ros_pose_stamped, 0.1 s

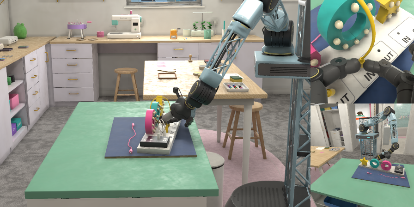R 549 449 858, 58 -52 -63, -68 -74 -1, 3, tips 0 -15 159, 30 94 177, 0 12 161, -30 94 176. Camera 237 2385 1445, 18 -95 -25, -98 -19 -1
pose: {position: {x: 0.5490, y: 0.4491, z: 0.8584}, orientation: {x: 0.840, y: -0.328, z: 0.403, w: 0.154}}
gripper: {position: 0.0034}
thumb: {thumb_x: 0.0000, thumb_y: -0.0151, thumb_z: 0.1591}
index: {index_x: 0.0303, index_y: 0.0942, index_z: 0.1766}
middle: {middle_x: 0.0000, middle_y: 0.0116, middle_z: 0.1614}
ring: {ring_x: -0.0303, ring_y: 0.0944, ring_z: 0.1762}

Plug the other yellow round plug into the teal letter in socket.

pose: {position: {x: 0.5491, y: 0.4494, z: 0.8532}, orientation: {x: 0.839, y: -0.326, z: 0.411, w: 0.148}}
gripper: {position: 0.0002}
thumb: {thumb_x: 0.0000, thumb_y: 0.0078, thumb_z: 0.1429}
index: {index_x: 0.0303, index_y: 0.0935, index_z: 0.1765}
middle: {middle_x: 0.0000, middle_y: -0.0234, middle_z: 0.1334}
ring: {ring_x: -0.0303, ring_y: 0.0939, ring_z: 0.1763}
